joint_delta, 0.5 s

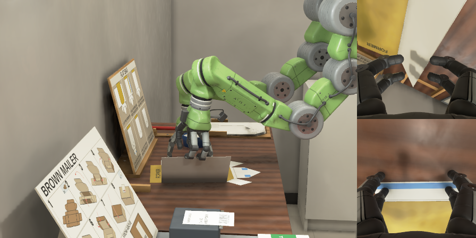R joints -18 8 32 62 45 -127 -126, 523 -53 13, 0 0 -100, -99 -15 0, 120, tips 18 -68 146, 18 68 146, -18 69 146, -18 -69 146. L joints 12 -5 35 94 128 149 49, 500 251 113, 21 -10 -97, -43 88 -19, 44, tips 18 30 130, 18 -30 131, -18 -30 131, -18 30 131. Torso joints 725. Base. Camera 359 1881 617, 10 -97 -24, -99 -10 0

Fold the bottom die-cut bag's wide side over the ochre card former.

R499516452530497504498499t500500500i500499500m500495502r500503501 L353497586427432540502500t501500501i500500500m500500501r500500500 T504 B500500500
